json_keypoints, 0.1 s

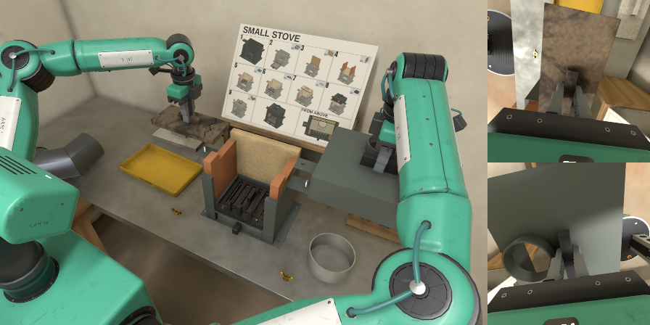R 614 -418 1131, 0 0 -100, -100 -8 0, 16. L 625 148 1053, 0 1 -100, 100 8 0, 18. Camera 38 -425 1581, 63 40 -67, 53 -85 -1
{"right": {"points": [614.2, -417.9, 1250.8, 631.5, -416.2, 1130.7, 595.7, -419.2, 1130.8]}, "left": {"points": [625.1, 146.8, 1172.8, 643.7, 149.4, 1052.7, 606.1, 146.5, 1052.8]}}

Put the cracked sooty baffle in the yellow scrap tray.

{"right": {"points": [612.3, -417.7, 1256.5, 622.5, -416.7, 1136.5, 602.6, -418.4, 1136.4]}, "left": {"points": [619.6, 204.2, 1173.0, 628.7, 205.5, 1052.9, 608.7, 204.0, 1053.1]}}
